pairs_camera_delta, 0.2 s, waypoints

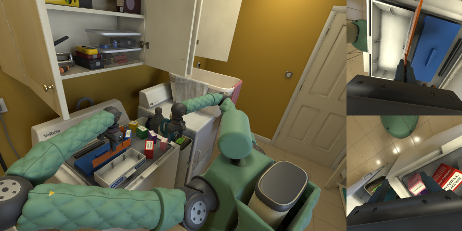R 10 148 1126, -10 87 48, -77 24 -60, 84. L -326 180 949, -11 87 48, -82 -35 45, 3. Base. Camera 785, 10 -87 -48

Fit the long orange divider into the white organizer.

R: position x=+0 y=-1 z=+1 rotation rx=+0.0 ry=+0.0 rz=+0.1 | L: position x=+53 y=+35 z=-21 rotation rx=+0.1 ry=+0.3 rz=-0.5 grip=-3
